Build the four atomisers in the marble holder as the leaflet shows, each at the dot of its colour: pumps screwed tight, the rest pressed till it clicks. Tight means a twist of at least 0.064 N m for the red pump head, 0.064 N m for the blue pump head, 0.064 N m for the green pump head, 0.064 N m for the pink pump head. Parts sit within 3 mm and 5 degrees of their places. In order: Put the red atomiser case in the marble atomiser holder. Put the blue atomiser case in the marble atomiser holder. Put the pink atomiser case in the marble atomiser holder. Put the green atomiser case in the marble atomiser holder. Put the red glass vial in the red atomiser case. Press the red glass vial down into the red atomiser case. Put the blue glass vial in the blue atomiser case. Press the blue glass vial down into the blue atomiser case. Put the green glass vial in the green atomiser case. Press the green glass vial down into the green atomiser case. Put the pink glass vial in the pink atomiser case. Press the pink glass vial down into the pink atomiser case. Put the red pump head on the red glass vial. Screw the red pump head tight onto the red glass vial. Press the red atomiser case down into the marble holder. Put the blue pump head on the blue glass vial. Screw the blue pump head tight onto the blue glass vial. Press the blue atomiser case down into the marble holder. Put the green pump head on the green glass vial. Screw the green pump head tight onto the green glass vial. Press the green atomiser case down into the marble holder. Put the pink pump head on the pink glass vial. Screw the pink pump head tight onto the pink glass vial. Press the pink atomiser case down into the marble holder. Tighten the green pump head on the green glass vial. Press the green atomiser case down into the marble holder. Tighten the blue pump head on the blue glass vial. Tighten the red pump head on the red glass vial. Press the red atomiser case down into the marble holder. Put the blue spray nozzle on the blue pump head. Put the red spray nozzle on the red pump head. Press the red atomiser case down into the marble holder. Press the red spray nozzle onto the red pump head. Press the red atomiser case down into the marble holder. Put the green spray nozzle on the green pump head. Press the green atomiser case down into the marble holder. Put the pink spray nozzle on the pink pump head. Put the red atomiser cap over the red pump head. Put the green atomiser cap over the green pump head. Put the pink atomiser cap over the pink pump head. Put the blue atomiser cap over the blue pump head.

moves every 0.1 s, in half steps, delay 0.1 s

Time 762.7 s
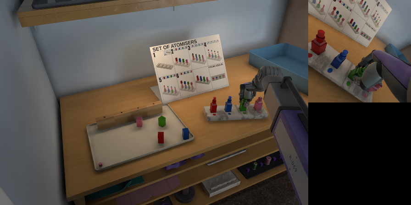C534 R597648458500600500496500600019t515530622i523563622m506563622r492530573l483531565e598600406

Rr500499496l501500497
R498496499501498498500
R496494499501496496500r500499496l500501499
hold
Rr500500496l500501499
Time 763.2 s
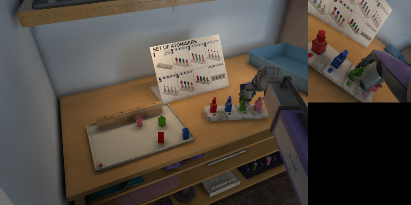C534 R597648458501600500495500600019t515530622i524563623m506563622r492529569l484530559e597600406

hold
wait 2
R500502500r500500497l500500499
R500504500
R501504498
R501504498
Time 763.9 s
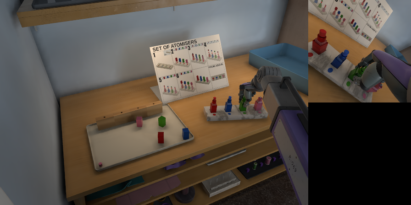C534 R596648458502600501494500600019t515530622i524563623m506563622r492528564l483531556e597600406

R499506498
R498508499
R498510499
R500512500
R501514498
R501516498
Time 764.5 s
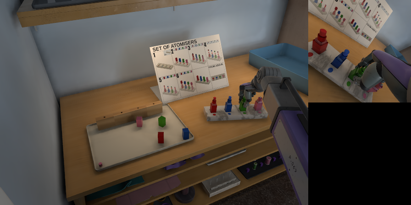C534 R596648458502600501494499600018t515530621i524563623m506563622r492528564l483531556e597600406

R501518498
R498518499
R500500500500500500500
hold
hold
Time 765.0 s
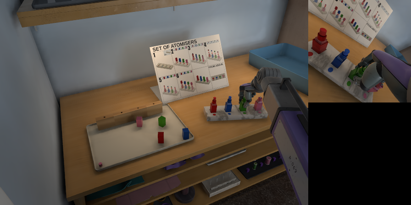C534 R596649458502600501494499600018t514530621i524563623m506563622r492528564l483531556e597601405

hold
Rt503523491i498489497l501500501
hold
R498502499498500499500t502518494i498491498m500491497
Rt501506498i500497499m500497499r500500499l500500501
Rt500499500i501500500m500501500r499500500l499500500
Ri500501500r499500500
Rt500499500i500501500m500501500r500500499
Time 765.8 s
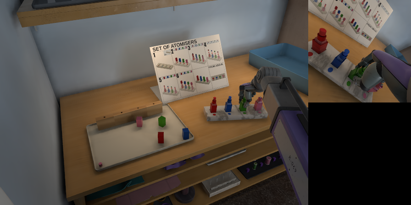C534 R597649458502600501494500600021t514528621i524564623m506564622r492528564l483531556e597600406

R499500498i500501500m500501500r501500500l501500500
Rt500497500i500503500m500503500
Rt501493500i500507500m500507500r500500503l501500502
Rt501495500i500507500r499501506l500500507
Rm500505500l500501510
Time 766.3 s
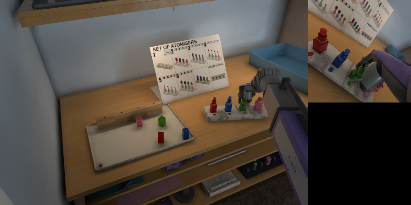C534 R596649458502600500494500600031t515523621i524569623m506569623r493528565l483531557e597601405

Rr499502509l500501507
hold
R500496500t500500501r499502506l500501502
R500482500r500501503l500501502
R500466500r500501502l500501505
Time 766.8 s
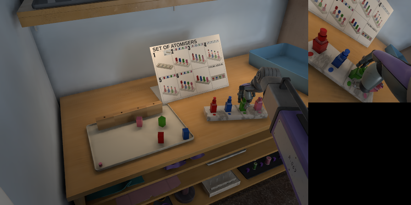C534 R596649458502600500494500600036t515522622i524573623m506573623r491531576l482532566e597601405

R501444498r500500501
R501434498
R501438498
R500454500l500500501
R500474500
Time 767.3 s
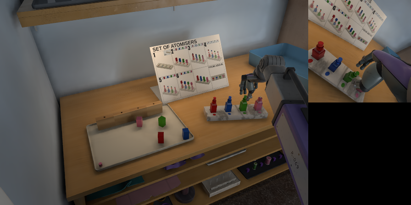C534 R596636458502600501495500600036t515522622i524573623m506573623r491531578l482532570e597591406

hold
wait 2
Rt500499500i499502500
Rt500493501i498510500m499492497
Rt500481502i496520499m499482488
Rt500474500i494525496m499471478
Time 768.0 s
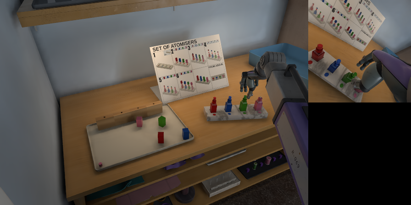C534 R596634458502600500494500600040t515518623i523579623m506569621r491531578l482532570e597588406

Rt500476499i495521496m501472470
Rt500484498i495512496m501484481
Rm501493489
Rt500497499m500497494
Rm500498495
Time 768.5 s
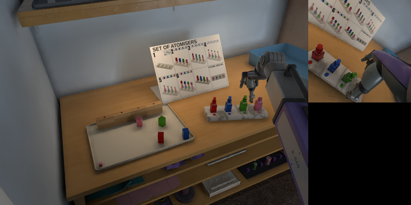C534 R596634458502600500494500600066t515490622i516603619m506538592r491531578l482532570e597588406

R493490496t500504500i500497501m500499496
R484476491500502500500t500507500i500494502
R459466482t500510500i500491503
R430466469500506500500t500511500i500490503
R404474457500506500500t500511500i500489502
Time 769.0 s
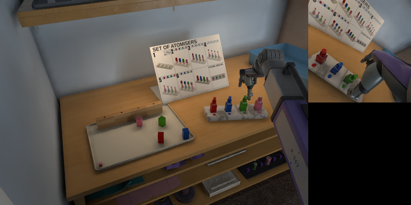C534 R592630456502600500495500600053t515498622i515596621m506536587r491531578l482532570e594585404

R393482452499508502500t500511500i500489502
R391490451499506502500t500510500i500489501
R391496451499508502500t500508500i500491501
R389498451500508500500t500506500i499491500
R391500451499508502500t500504500i499490500
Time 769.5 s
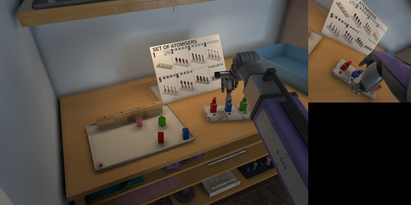C534 R569627446502600501501499600032t515512622i516581623m506536587r491531578l482532570e573583393

R391498451499506502500t500505500
R391500451499506502500t500506500i500493500
R393498452500506500500t500508500i501492500
R391500451499506502500t500507500
R389498451499508502500t500508500
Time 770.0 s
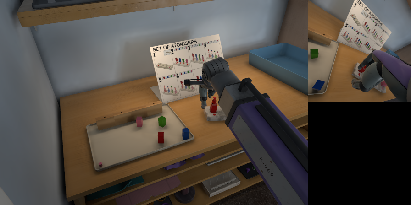C534 R543627434502600501508499600017t515521622i515569623m506536587r491531578l482532570e550583382

R391500451499508502500t500504500
R393500452498506501500t500505500
R391500451498506501500t500503499i500496499
R391500453499506502500t501509497i501490498m500499497r500499497l501500499
R391502451499508502500t500501499i499500500m501500500r500500499l500500501
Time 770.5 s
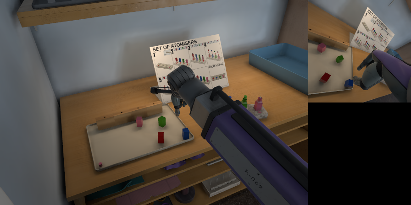C534 R516627422502600500514499599007t515529622i516564623m506536587r491531578l482532570e528583372

R391506451499508502500t500507498i500496499m500499499r500500498l501500500
R393508452499506502500t501514496i502489497m500498496r500499496l501500497
R393510454499506502500t499498501i499504500m500500501r500500501l500501501
R395512454499506502500m500501502r500500501
R393516452498508501500i498510502
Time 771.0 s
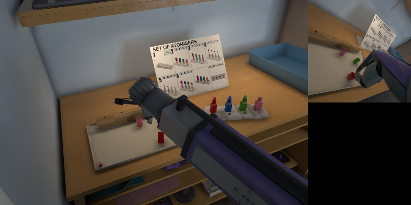C534 R490628410501600501520499598000t516540619i517554620m506535584r491531576l482532568e504584364

R393520452498508501500
R393524452499508502500l500500501
R396528455499506502500
R399534454499506502500
R400540456499506502500
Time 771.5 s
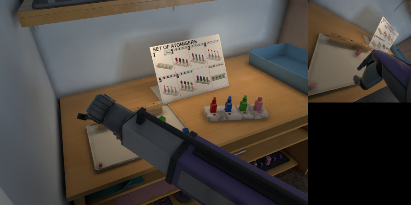C534 R461635397501600501527499596005t515531622i515564622m506536587r491531578l482532570e480588355

R406550458499506502500
R415560463499508502500
R436562471
R459556482499504502500
R484540491
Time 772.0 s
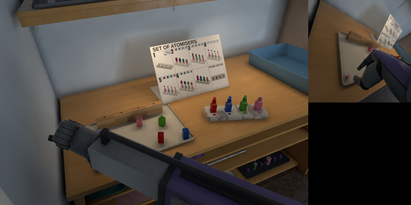C534 R441648388500600501532499595005t515531622i515564622m506536587r491531578l482532570e459599348

R497520497
hold
R502496501500500500500
hold
R502500501
R506510502498496499500
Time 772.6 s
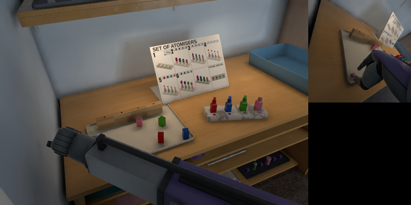C534 R439652387500600501533499594005t515531622i515564622m506536587r491531578l482532570e456603348

R505520504498494499500
R505524504498494499500
R504524501
R504520501
R502514501
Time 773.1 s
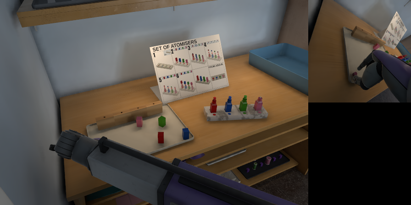C534 R440657387501600499530500595005t515531622i515564622m506536587r491531578l482532570e457607348

R502506501
hold
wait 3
R504498499
Rt501499501
hold
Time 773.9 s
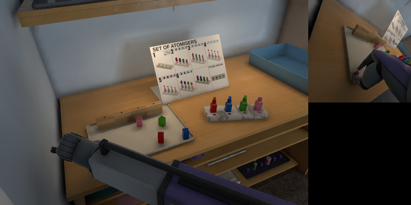C534 R440659387501600499530500595004t515531622i515564622m506536587r491531578l482532570e457609348

R504498501t500499501
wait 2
Rt499502500i500502500
Rt499506500i500499500
hold
Rt500505500i500499500
Rt500505500i500498500
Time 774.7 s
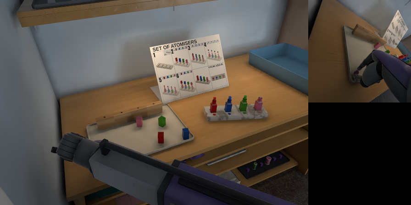C534 R440659387501600499530500595000t515536622i515564622m506536587r491531578l482532570e458609348

Rt500505499i501496499
Rt500505499i501495499
Rt500504498i500497499r500500499
Rt501508497i501494499m500498496r500499496l501499497
hold
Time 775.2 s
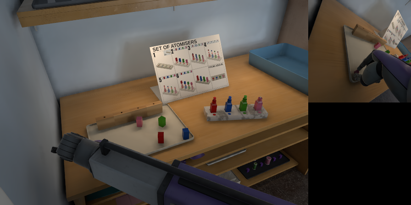C534 R440659387501600499530500595000t515538622i516563622m506536587r491531578l482532570e458609348

Rt501507497m500498496r500499496l502499496
Rm500498496r500499496l502500496
Rm500498496r500499496l501500496
Rm500498496r500499496l501499496
Rm500499496r500499496l501500497
